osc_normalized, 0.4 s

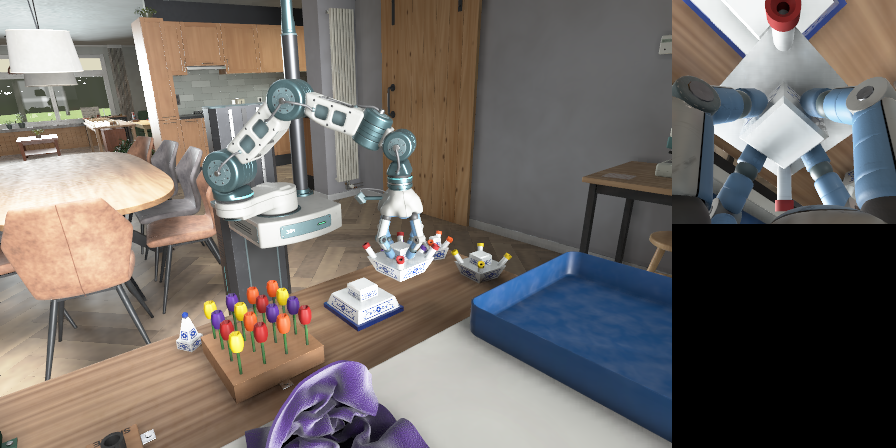R 498 121 902, 1 0 -100, -2 100 0, 44, tips 0 -31 156, 31 0 157, 0 32 158, -32 0 157. Base. Camera 1204 -551 1306, -78 53 -32, 57 82 -5

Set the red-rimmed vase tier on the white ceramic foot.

[-0.242, -0.437, -0.004, -0.002, 0.004, -0.044, 0.63, 0.000, 0.000, 0.000, 0.000, 0.000, 0.000, 0.000, 0.000, 0.000, 0.000, 0.000, 0.000, 0.000, 0.000, 0.000]
